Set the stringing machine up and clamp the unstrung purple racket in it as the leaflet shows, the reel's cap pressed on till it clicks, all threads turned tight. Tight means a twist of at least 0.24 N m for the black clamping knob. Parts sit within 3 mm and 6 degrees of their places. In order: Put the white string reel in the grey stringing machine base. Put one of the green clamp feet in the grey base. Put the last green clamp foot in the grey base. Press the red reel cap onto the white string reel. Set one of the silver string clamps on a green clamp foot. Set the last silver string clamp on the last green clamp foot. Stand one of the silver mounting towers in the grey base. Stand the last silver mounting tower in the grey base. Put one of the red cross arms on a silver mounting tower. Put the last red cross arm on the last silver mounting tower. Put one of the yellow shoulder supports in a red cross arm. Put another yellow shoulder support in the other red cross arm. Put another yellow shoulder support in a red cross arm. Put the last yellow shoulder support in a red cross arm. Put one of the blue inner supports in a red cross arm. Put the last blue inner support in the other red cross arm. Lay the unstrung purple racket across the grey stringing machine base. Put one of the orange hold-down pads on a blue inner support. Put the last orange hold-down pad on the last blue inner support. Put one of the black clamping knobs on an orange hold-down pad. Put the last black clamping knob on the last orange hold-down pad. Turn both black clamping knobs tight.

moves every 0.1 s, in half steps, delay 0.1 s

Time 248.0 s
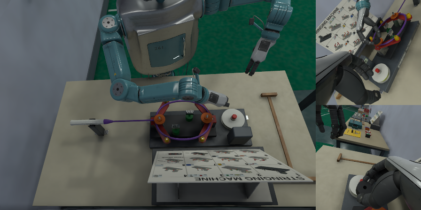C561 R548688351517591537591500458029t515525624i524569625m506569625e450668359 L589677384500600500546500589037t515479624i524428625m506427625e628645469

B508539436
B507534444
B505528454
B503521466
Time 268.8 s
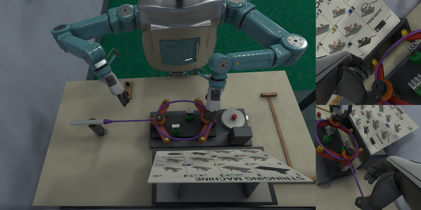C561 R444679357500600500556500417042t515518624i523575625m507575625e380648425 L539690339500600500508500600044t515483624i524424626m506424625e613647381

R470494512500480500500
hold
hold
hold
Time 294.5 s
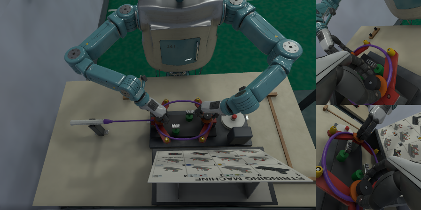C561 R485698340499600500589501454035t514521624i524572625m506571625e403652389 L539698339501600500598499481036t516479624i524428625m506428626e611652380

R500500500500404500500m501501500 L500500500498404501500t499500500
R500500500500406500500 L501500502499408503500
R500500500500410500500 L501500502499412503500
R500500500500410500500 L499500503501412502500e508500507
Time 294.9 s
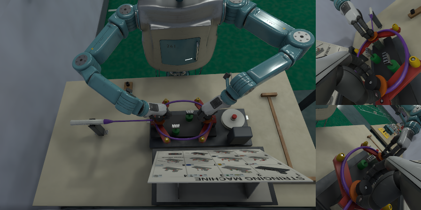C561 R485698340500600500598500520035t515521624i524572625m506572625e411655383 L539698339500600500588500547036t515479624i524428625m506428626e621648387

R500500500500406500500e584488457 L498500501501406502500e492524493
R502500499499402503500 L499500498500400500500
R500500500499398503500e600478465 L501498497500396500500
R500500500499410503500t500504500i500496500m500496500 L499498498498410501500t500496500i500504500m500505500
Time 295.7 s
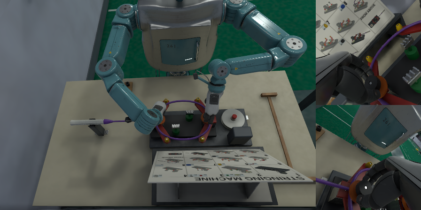C561 R485698340500600500544499590032t515522624i524569625m507569625e439652371 L539698340500600500517500599031t515477625i524431625m506431626e614650382

R499500498498598501500t503524493i498491497m499491496 L502502499500598500500t501478493i499509497m500510495
R500500500500596500500t503520494 L502500499500596500500t500480495m500509497e528486521
R500498500500592500500t503518495i499490497m500491497 L502498499500592500500t500479494i499510498m500511497
R500498500499590498500t502514497i499492498m500493498 L501498497499590503500t500478494
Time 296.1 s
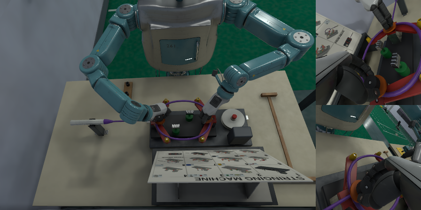C561 R485699340499600500591501541028t515526624i524569625m506568624e420654378 L539699340501600500576499565028t516475624i524432625m506431625e622649388

R500498500499590498500t502516496i499490498m500492498e434484542 L501500497499592503500
R500498500501594497500t502518495m500491497 L499500498500594500500t500480494
R500498500501594497500 L499500498500596500500t500483496i499508498m499510497
R500498500499592498500t502517496i498491498m500492498 L499500498501594502500t499485496m499509497
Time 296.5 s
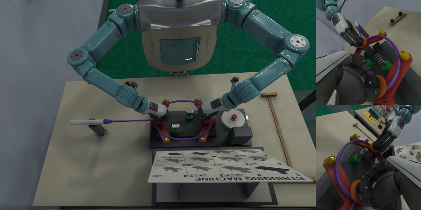C561 R485699340499600500597501476028t515525624i524568625m506568625e406652386 L539698340501600500600499505028t516474624i524431625m507431625e619652385

R503500501500590500500t502516496m500493498e485492511 L500500500500592500500t499486496i499507498m499508497
R503500501502594499500t503515496i498492498e502522499 L500500500500594500500t499487497e416496457
R500500500502600499500t503514497i499493499m500494498 L499500498502600499500i499506499m500507498e403482458
R500500500500604500500t503513497 L497500499501604497500
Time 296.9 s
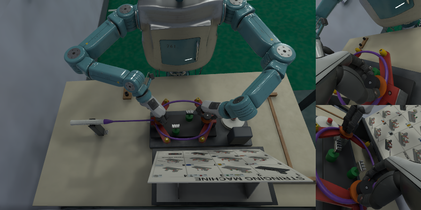C561 R485699340499600501561501421028t514525624i524568625m506568625e403651389 L539698339499600500581500441028t516475624i524431625m506431625e605654377

R502500499500602500500t502510498i499494499m500495499 L498500501499602498500t499489497i499505499m500506498
R501498497500570500500t501504499i499498499m500498499 L498500501500570500500t500496499i500502499m500503499
R502498499498528501500t500500499i500501500m500501500 L498500501502526499500t500501500i500499500m500499500
R500500500501470502500t500499500i500502500 L500500500499470498500e528496505
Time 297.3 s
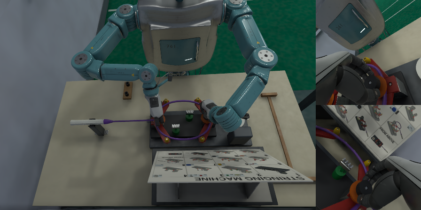C561 R485698340501600500508500400029t514523624i524568625m506568625e411653383 L539698339499600500535500406030t516476624i524431625m506431625e586652371

R500500500501422502500i500502500m500502500 L500500500499422498500t500501500i500498500m500498500
R500500500500400500500t500499500i500503500m500502500 L501498502500400500500t500501500i500498500m500498500
R500502500500396500500i500502500m500502500 L500498500501396502500e601506537
R497502499502400499500t500499500e485490513 L500500500501398502500t500501500
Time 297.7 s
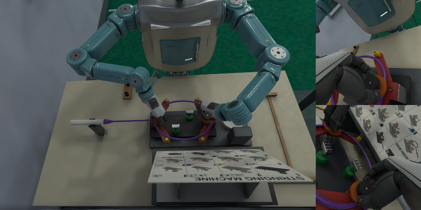C561 R486698340499600500558501418034t514522624i524571625m506571625e405653387 L539698339501600499578499437034t516478624i524429625m506429625e598652374

R496500497502404499500 L500500500501402502500
R499500498500406500500 L500498500499404503500
R502500499499404498500t501500500 L500498500499404503500e565476542
R500500500502404499500m500501500 L501498502499404503500
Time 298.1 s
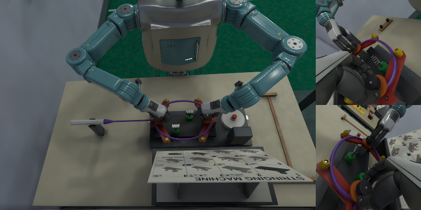C561 R485698340499600500597501475035t514521624i524572625m506572625e404653388 L539698339501600500600499503035t516478624i524428625m506428625e615651382

R500500500502408499500 L501498502499408503500t499501500
R502500499500410500500 L498500501501412502500
R500500500498410501500 L498500501501412502500e504516503
R500500500498406501500e584482457 L500500500499406503500e488534491
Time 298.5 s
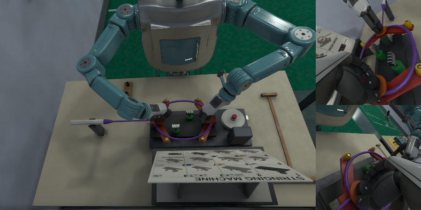C561 R485698340500600500591500540036t515521624i524572625m506573625e416656380 L539698340501600500577499564036t515479624i524428625m506428625e622645388

R500500500499400503500 L502500499499398503500
R499500498499396503500i500499500m500499500 L499498498500396500500t500499500m500501500
R499502498501422502500t500505500i500495500m500495500 L499498498500420500500t500495500i500505500m500505500
R499502498499464503500
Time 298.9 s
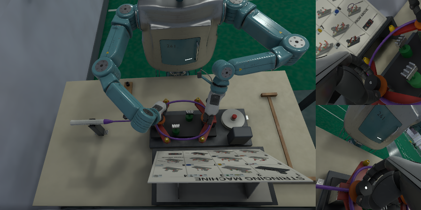C561 R485698340501600500543499590035t515521624i524571625m506572625e435653372 L539698340499600500517500599035t515479624i524428625m506428625e617650383

R498500501497518504500i500499500m500496500e481494504 L500502500499518498500t500499500
R498500501499568503500t500505499i499496499m500498499 L498502501499570498500t501489498i499503499m500504498
R498500501500594500500t502515496i499492498m500494497 L500502500500594500500t502479494i498508497m500508496
R499502498500598500500t503522494i498488497m500490496e405508535 L501500502500598500500t502477493i498510497m500510496e539488529
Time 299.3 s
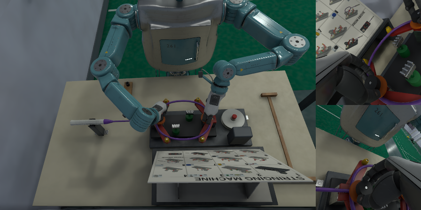C561 R485698340500600500562501578030t514524624i524569626m506569625e433653373 L539698340500600500539500592030t516476624i524431625m506432625e617650384

R500500500500596500500t504519495i499490497m500492497 L500500500500594500500t501479494
R500500500500592500500i499489497m500491497 L499500498500590500500i499511498
R500500500501590497500t504517496m500492498 L500498500501590502500
R498500501501594497500i498490498m499493498e435484543 L500500500500592500500t500481495
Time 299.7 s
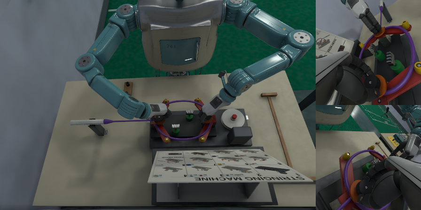C561 R485699339499600500598501522028t514525624i524568625m507567625e415654380 L539699339501600500588499548028t516475624i523431625m506432625e622649388

R498500501499596498500t503516496i498491498m499494498 L500500500498594501500t500483495i499510497m500508497
R498500501499594498500t503515496i498492498 L500500500498594501500t500484496i499509498m500508498
R500500500499592498500t503513497m500495498 L500500500500592500500t500485496i499508498m500507498
R501500502500590500500i499492498e491502508 L500500500500592500500e425500457
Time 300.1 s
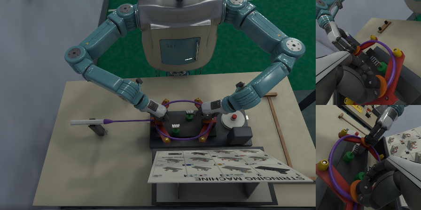C561 R485699340499600500590501456028t514525624i524569625m506567625e404650388 L539699339500600500599500483028t516475624i524431625m506432625e615653382

R501500502500594500500e507530496 L498500501499596498500t500486496
R501500502500600500500t503513497 L498500501499602498500t500486497
R503500501499606498500 L500500500499604498500m500507498e396482466
R502500499497594499500 L501500502499592498500
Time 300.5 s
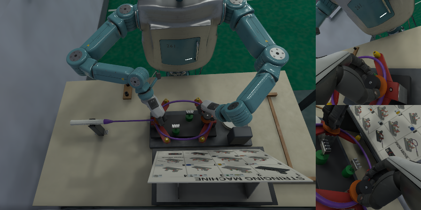C561 R485699340500600501540501408028t514525624i524569625m506568625e405653387 L539699339499600501563501423029t515476624i524431625m506432625e597653374

R502498499498556501500 L500498500499556498500i500507499m500506498
hold
Lt499486497i500505499m500505498
R502498499500500500500 Lt499491498i499503499m500503499
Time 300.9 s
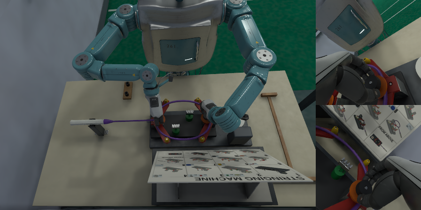C561 R485699340500600500507500400028t514524624i524568625m506567625e412654382 L539698339500600501534501406029t515476624i524432626m506432625e585651371

Rm500496499 Lt499493498m500502499
Rt502506499i500497499m500498499 Lt500497500i500502500m500501500
Rt500499500i500501500m500501500 Lt501500500i501500500m500501500
R502500499500470500500t500499500 L500500500500472500500t500501500i500499500m500499500
R502500499501428502500t500499500i500502500m500502500 L502502499500430500500t500501500i500498500m500499500
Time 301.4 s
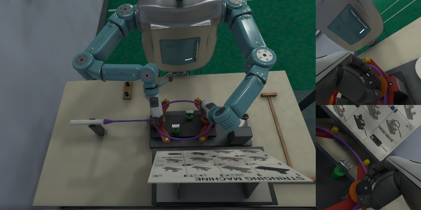C561 R485698340500600500509500400031t514523624i524569625m506568625e412654382 L539698339500600500536500407031t516477625i525431626m506431626e585651371

R500500500501404502500t500499500i500503500m500502500 L503500501500406500500t500502500i500498500m500498500e597508526
R500500500500400500500i500502500m500502500e461486529 L503500501500402500500i500498500m500498500
R500498500499402498500t500499500 L500500500501406502500
R499498498501406497500i500501500 L500500500499408503500i500499500e582496539
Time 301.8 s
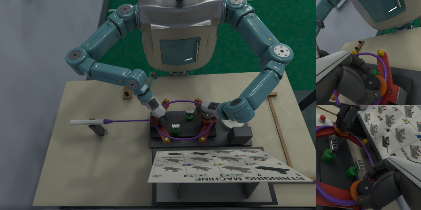C561 R485699340499600500568501427034t514522624i524572625m506571625e404653388 L539698339501600500585499447035t515479625i524428626m506429626e601652375

R499500498501408497500t501500500m500501500 L500500500499408503500i500499500
R500500500499404498500 L501500502499406503500
R500500500500402500500 L501502502501404502500
R502500499500404500500 L500500500501406502500t500499500e539466529
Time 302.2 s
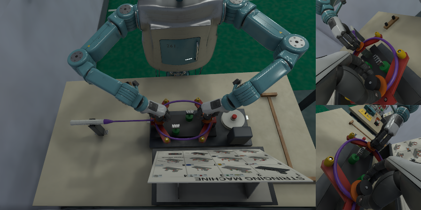C561 R485698340500600500599500487036t515521624i524572625m506572625e406654387 L539699340501600500599499512037t515479625i524427626m506428626e617651384

R500500500500408500500 L500498500501412502500i499500500
R500500500500408500500 L499498503500414500500e508496507
R500500500500404500500e584484457 L499500503500408500500e495528496
R502500499498410501500t500504500i500497500m500497500 L499502498498402501500
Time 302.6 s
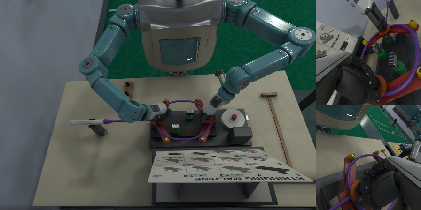C561 R485699340501600500585499552036t515521624i524572625m506572625e419656378 L539698340501600501572499570036t515479625i524427626m506428626e622646388

R500500500499446503500t500505500i500495500m500496500 L501500497498396501500
Rt500505500m500496500 L499498498498404501500t500496500i500504500m500504500
Rt500500499i500495500m500496500 L497498499498440501500t500495500i500506500m500505500
R500502500499512503500t501507498i499497499m500498499 L500502500500488500500t500498499i500502499m500502499
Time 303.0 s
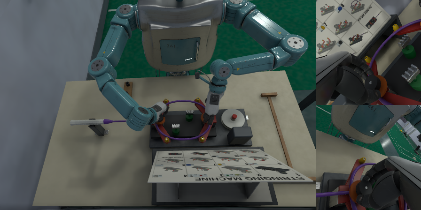C561 R485698340500600500564500577031t515523625i524569626m506569625e430654374 L539698340499600500512500599033t515477625i523429626m506430626e615650383

R500502500498550501500t502518495i498492498m500492497e452500516 L502502499502544499500t501492498i500502499m500503498
R499502498498586501500t503529491i498488496m500488495 L502502499501584497500t501485496i499505498m500506497
R497500499500598500500t503530490i498486496m500488495 L500500500500598500500t501479494i499509498m500509497
R500500500501596497500e422496544 L500500500500598500500t501476492i499512497m500510496e529484523
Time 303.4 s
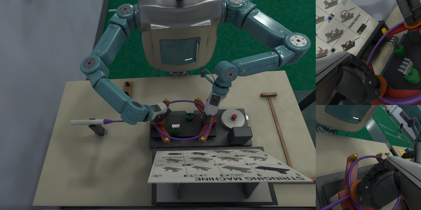C561 R485699340499600500590501544027t514525624i524568625m506568625e421654377 L539699340501600500546499589029t516475624i523430625m506431625e619650385

R500500500499594498500t505528491m499487495 L500498500500592500500t501477493
R500500500499590498500 L499498498499590503500m500511496
R500500500499590498500 L499498498499590503500
R500500500502590499500 L499498498500590500500t501479494i498510498m500510497
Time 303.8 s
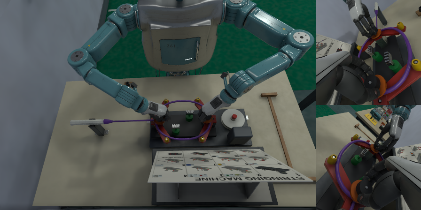C561 R485699340499600500598501479027t514526624i524568625m506567624e407652386 L539699340500600500591500541028t516474624i524431625m506432624e622649388

R500500500502590499500t504527491m500489496 L500498500500590500500t500480495m500509498
R500500500500592500500e499520503 L500498500500592500500t500482495i498509498m500508498
R500500500499596498500t504526491i498487496 L498500501500596500500t499484496i499509498m500507498
R502500499499602498500t504525492 L498500501499600498500t499486496i499508498e415498454
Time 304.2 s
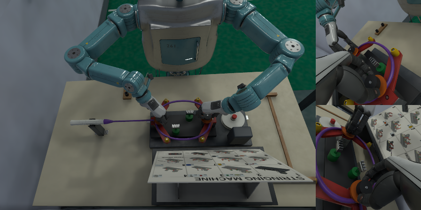C561 R485699340499600501564501423027t514526624i524568625m505567625e403651389 L539699339500600500597501476028t516474624i524430625m506431625e614653382

R502500499500604500500t504522494i498489497m500491497 L498500501499606498500t499487497m500506498
R501498497500574500500t501509498i499496499m500496499 L498500501499608498500t499487497i499506499m500505498e396480462
R501498497500532500500t501500500i500501500m500501500 L500500500499604498500t499489498i499505499
R500500500500476500500t501499500i500502500 L501498502501574497500t500495499i500502499m500502499
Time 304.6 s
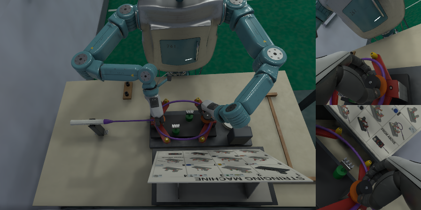C561 R485699340500600500510500401028t513524624i524568625m505568625e410654383 L539699339499600500555501416029t516475624i524431625m506432625e595652373

R500500500501426502500t501499500i500502500m500502500 Lt500501500i500500499m500499500
R500500500500402500500t500499500i500503500m500502500 L501500502498480497500i500499500
R499500498500402500500m500502500e466486526 L500500500498436497500t500501499i500498500m500498500
R499500498500404500500t500499500 L503500501501412497500t500501499i500497500m500497500e587504524
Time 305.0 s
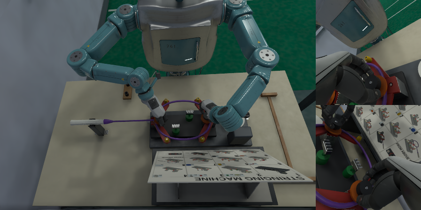C561 R485699340499600501558501418033t514522624i524571625m505570625e405654387 L539699339500600500547500412032t516477625i524430625m506431625e587651371

R499498498499406498500 L503500501502404499500t500501500i500498500m500498500
R499498498501404497500 L501500502501402502500t500501500i500499500
R500500500502400499500 L501502502501400502500m500499500e591496543
R502500499500398500500m501500500 L502500499500398500500
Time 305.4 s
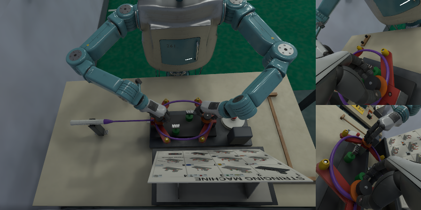C561 R485699340499600500597501474035t514522624i524572625m505571625e404653388 L539699339500600500592500461036t516479624i524427625m506428625e605652377

R502500499500400500500m501501500 L503500501500400500500
R501500502500404500500 L501500502499404503500t499500500
R501500502500408500500e577496457 L501500502499408503500
R500502500500412500500t501500500e579482460 L501498502499414503500
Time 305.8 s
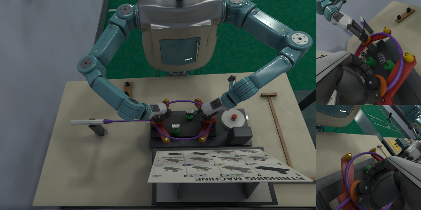C561 R485699340500600500590500543035t514521624i524572625m506572625e417656380 L539699339501600500595499531036t516478624i524427625m506427625e620649386

R499500498498426501500t501504500i500497500m500497500 L498498501501426502500t500497500i500503500m500504500e512494509
R500500500499458503500t501505500i500496500m500496500 L498500501501458502500t500496500i500504500m500505500
Rt500501500i500496500m500496500 L500502500500486500500m500505500
Rt500499500i500496500m500496500 Lt500502500i500504500m501500500
